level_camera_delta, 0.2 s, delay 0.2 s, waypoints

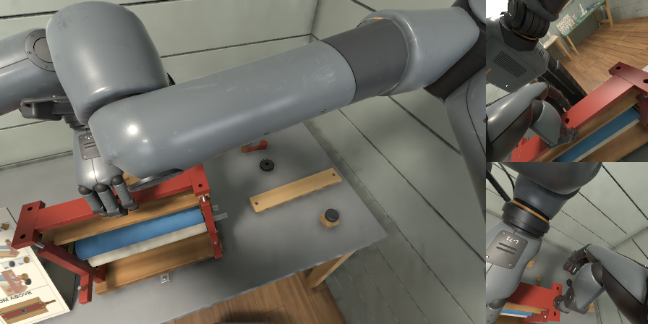R -120 289 280, 1 100 0, -2 0 100, 54, tips 17 12 123, 27 82 125, 6 82 124, -16 82 121. L -234 371 223, 1 100 1, -32 0 95, 34, tips 17 -21 124, 26 -71 125, 6 -71 124, -15 -71 121. Base. Head 0 50. Camera 678, 0 77 64, 100 0 0

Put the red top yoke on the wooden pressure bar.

R500500499t500500500i500500500m500500500r500500500 L501503498500502501485t505460484i498524492m500512496r500506499 B500500500 E501499
